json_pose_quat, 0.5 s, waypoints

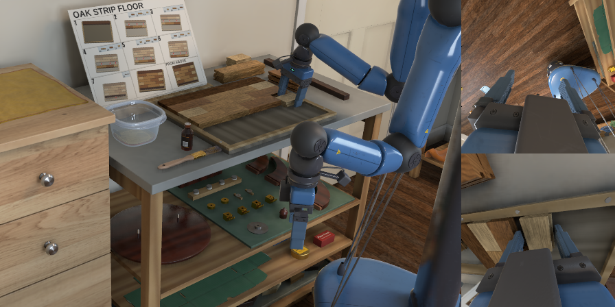R 384 -324 832, 13 -14 -98, -70 68 -19, 66. L 381 457 828, 0 0 -100, 0 -100 0, 94. Base. Camera 500 1690 1626, 3 -89 -45, -100 -7 7
{"right": {"position": [0.384, -0.324, 0.832], "rotation": [0.033, -0.387, 0.917, -0.088], "gripper": 0.066}, "left": {"position": [0.381, 0.457, 0.828], "rotation": [0.000, -1.000, 0.000, 0.000], "gripper": 0.094}, "base": [0.000, 0.000, 0.000]}

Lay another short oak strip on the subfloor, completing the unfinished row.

{"right": {"position": [0.384, -0.324, 0.836], "rotation": [0.047, -0.386, 0.914, -0.116], "gripper": 0.062}}
